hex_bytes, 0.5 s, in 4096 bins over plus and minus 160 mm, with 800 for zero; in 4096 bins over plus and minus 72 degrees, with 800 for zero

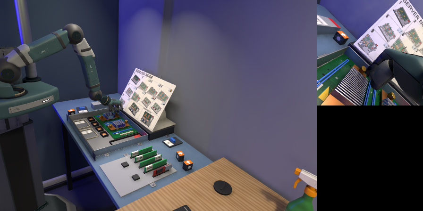R -216 654 1306, 20 96 17, 73 -26 63, 0, tips 21 44 80, 17 48 124, 6 44 75. Base. Camera 1548, 4 40 92, 100 -9 0

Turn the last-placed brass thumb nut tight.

94783774D7FD8157C3FFF80080080080C810807800800800800800800
